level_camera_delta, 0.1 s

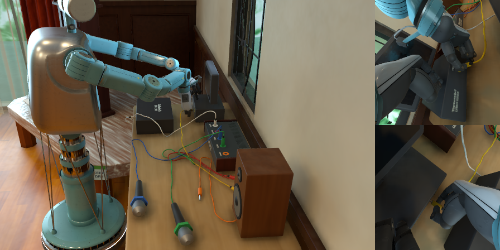R 15 827 1763, 8 79 61, 2 61 -79, 0, tips 17 36 105, 19 56 107, 6 45 62. L 55 770 1819, 39 92 -1, -64 28 71, 0, tips 21 -44 80, 17 -50 125, 6 -44 75. Base. Camera 862, 0 46 89, 100 -1 0

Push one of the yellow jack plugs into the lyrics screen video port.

R502501501500500500500t503517491i504483489m500500500 L496522498501501504500t500500500i500501500m500500500 B500500500
